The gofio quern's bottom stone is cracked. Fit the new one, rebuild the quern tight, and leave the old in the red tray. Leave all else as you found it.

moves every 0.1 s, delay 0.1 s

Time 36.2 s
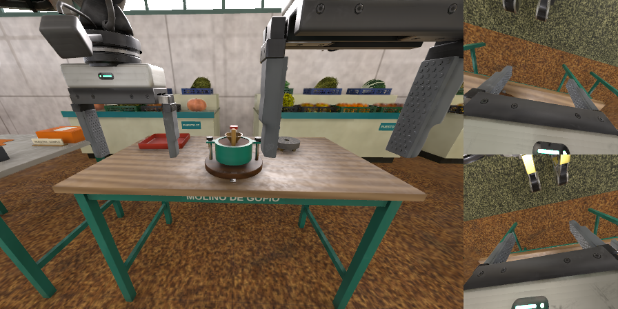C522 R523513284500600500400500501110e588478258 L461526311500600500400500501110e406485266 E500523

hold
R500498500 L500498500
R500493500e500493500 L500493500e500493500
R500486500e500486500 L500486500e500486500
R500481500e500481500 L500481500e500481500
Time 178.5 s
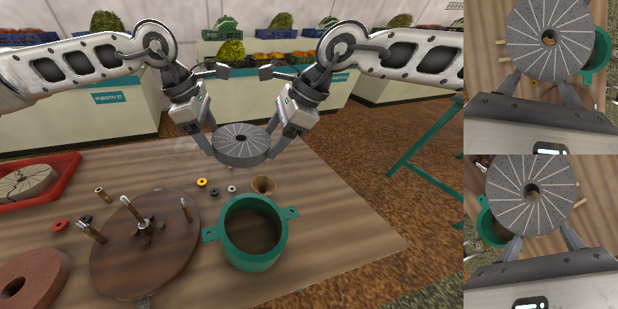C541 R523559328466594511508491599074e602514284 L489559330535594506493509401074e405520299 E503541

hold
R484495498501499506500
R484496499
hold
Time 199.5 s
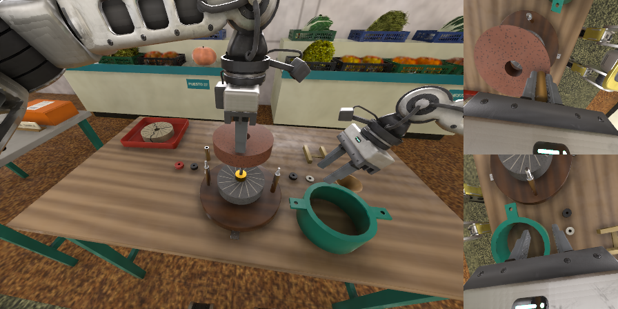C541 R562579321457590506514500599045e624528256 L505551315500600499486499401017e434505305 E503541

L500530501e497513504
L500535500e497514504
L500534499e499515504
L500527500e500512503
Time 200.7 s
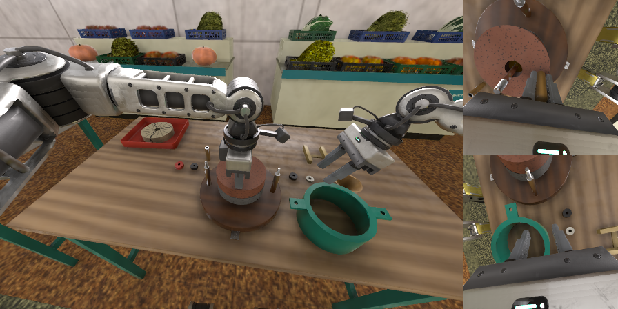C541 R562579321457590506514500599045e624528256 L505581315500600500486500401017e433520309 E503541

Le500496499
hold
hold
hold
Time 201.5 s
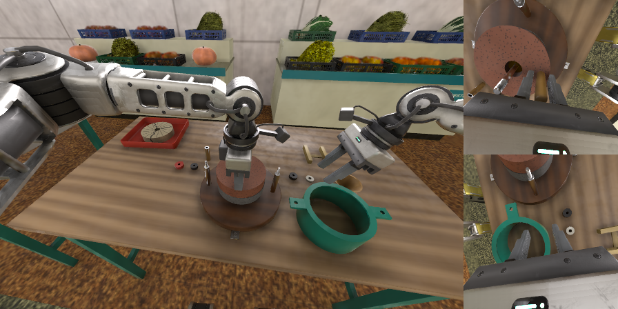C541 R562579321457590506514500599045e624528256 L505581315500600500486500401029e433520309 E503541

R502500499500500499497 L499497500
R506500496500500498500 L500489500
R510500493499500497500 L500476500
R514500490499500496500 L500464500
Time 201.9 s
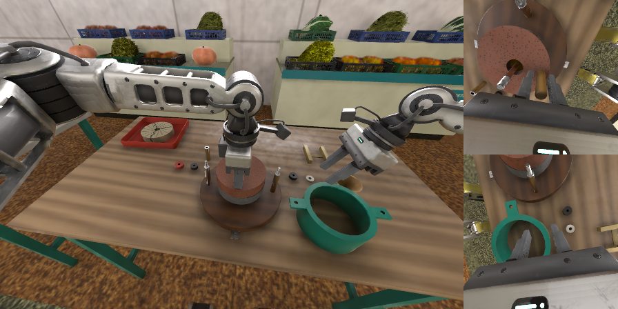C541 R564579320458591506514500599042e625528256 L505577315500600500486500401029e433518309 E503541

R518501488499500495500 L500459500
R520501485499500494500 L501461499e504479495
R523501483499500493500 L506472498e507483496
R526501482499500492500 L514487496499500499500
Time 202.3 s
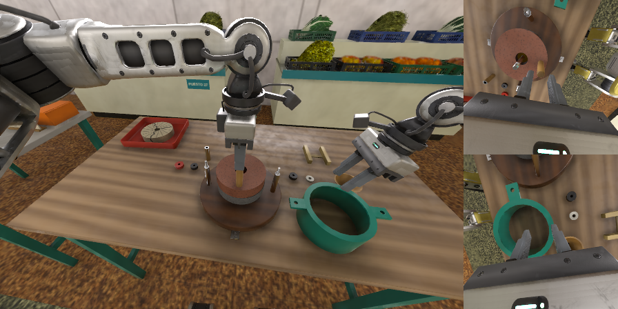C541 R572579314466594505514500599042e626528250 L505561315500600500486500401029e433511307 E503541

R528502481499500492500 L523503495499500498500
R527502481499500493500 L533517493500500496500
R526501482499500493500 L540525491500500495513
R525501483499500493500 L543528490499500495500
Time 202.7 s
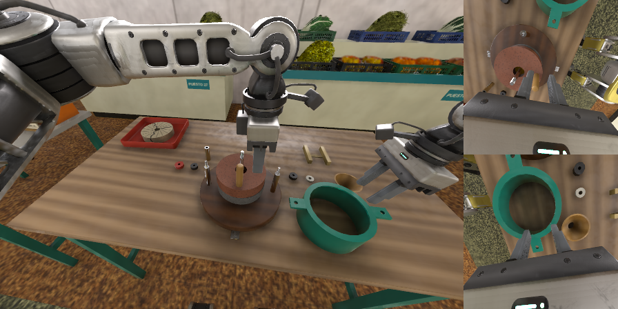C541 R583580306476597504514500599042e629529241 L517564312504600499486500401032e441510308 E503541

R521502486499500493500 L544528490499500495500
R515505490499500495500 L544528490500500495500
R510508493499500497500 L539527491500500496500
R506510495 L531526493500500496500
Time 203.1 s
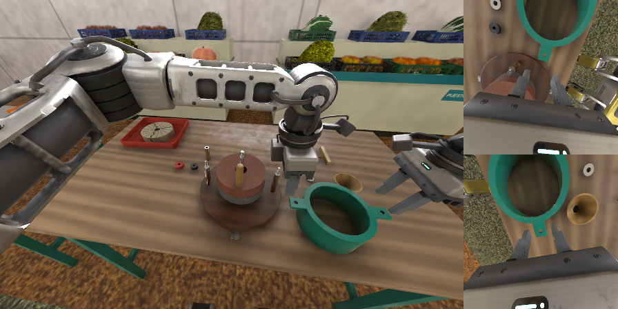C541 R591582300485599503515500599042e629531234 L536576308511599498486500401042e456517309 E503541

R503509497499499499500 L520523496
R502508499 L509519498
R501507500 L502512500
L500506500
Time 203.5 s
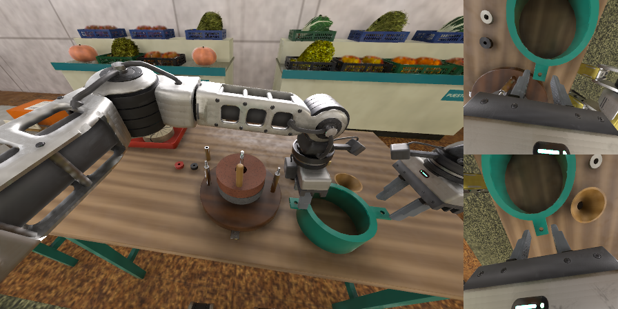C541 R593585299486599501514500599042e630531232 L543585306513599498486500401042e464523308 E503541

L499502500
hold
hold
hold
R499508500 L500507500
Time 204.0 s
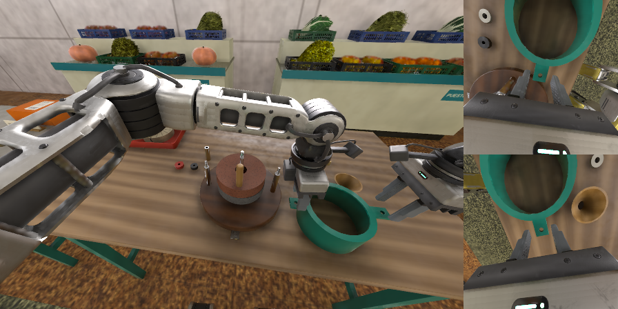C541 R593586299486599501514500599042e630531232 L543586306514599498486500401042e463524308 E503541

R499516500501501500500 L500515500
R500518499 L500518500
R500514500500500500500 L500515500
R500509500 L500509500
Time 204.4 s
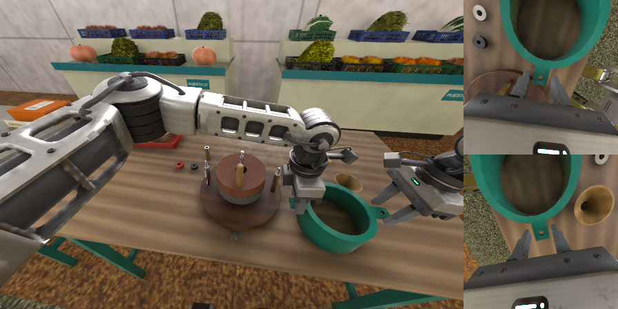C541 R593591299486599502515500599042e630532232 L543591306514599498486500401042e464527308 E503541

R500504500 L500504500
hold
R500500500
R500500500500500500460 L500500500499500500460
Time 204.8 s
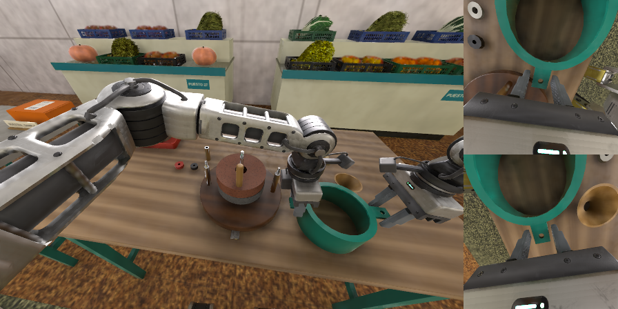C541 R593594299486599502514500599042e630532232 L543594306514599498486500401042e464528308 E503541

R500500500500500500460 L500500500499500500460
R500500500500500500460 L500500500500499500460
L500500500500499500490
L500500500500500500490
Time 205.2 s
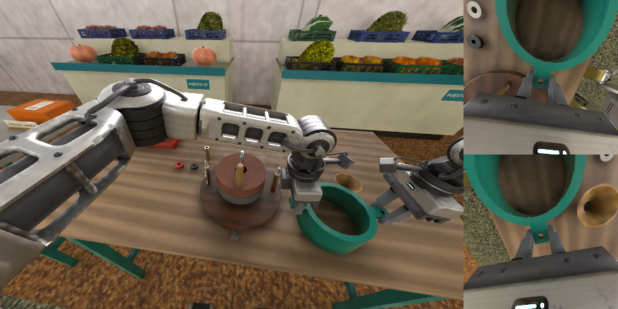C541 R593594299486599502514500599029e630532232 L543594306514599498486500401029e464528308 E503541

L500500500500500500490
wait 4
R500491500 L500491500
R500481500 L500480500
R498468501 L498467501
R496459502 L496459502
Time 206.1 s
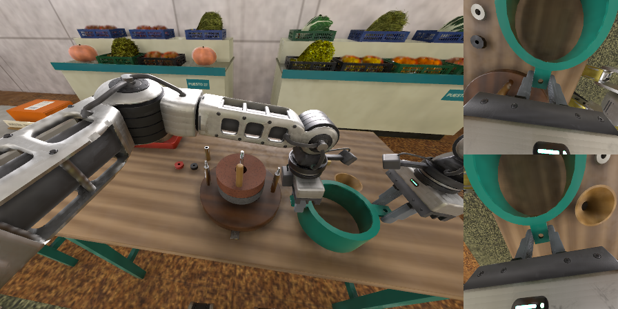C541 R593590299486599502514500599029e629532232 L543590306514599498486499401029e464526308 E503541

R492454504 L491454504
R487455505 L487454505
R482458507e497487519 L482458508
R478462509e496483523 L478462509
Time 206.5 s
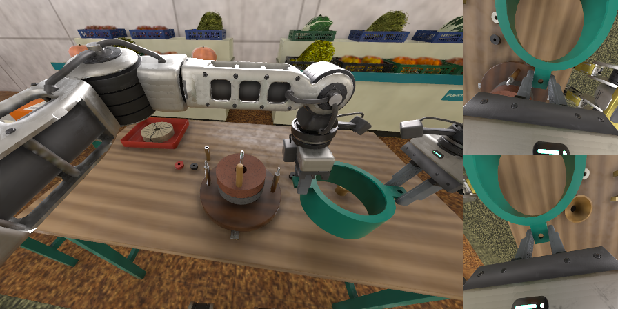C541 R589571301486599502514500599029e629529236 L539571308513599498486500401029e460517308 E503541

R473466512 L473465512
R469469514 L468469514
R464473516 L463473516
R459476517 L459476517
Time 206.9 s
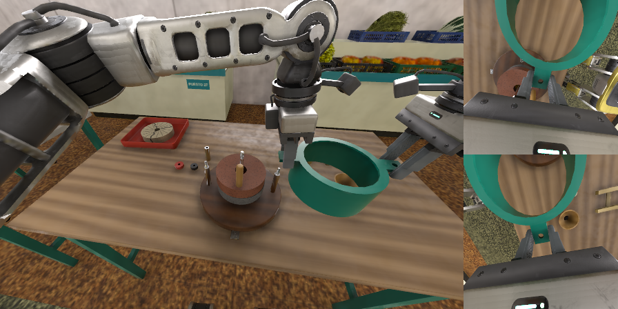C541 R578556306486599502514500599029e626522249 L528556313514599497486499401029e449510308 E503541

R456480519 L455479519e461492495
R453482520 L453481520
R452483521e470477537 L451482521
R452483521 L451482521
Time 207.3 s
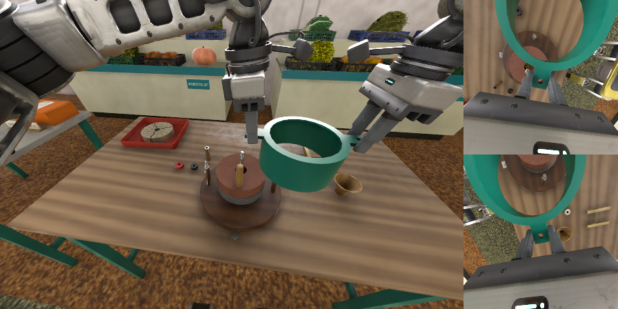C541 R559547314486599502514500599029e617513266 L509547321514599497486499401029e433508306 E503541

R453483520 L453483520
R457486519 L456485518
R466495515 L466494515
R477505511 L477504510
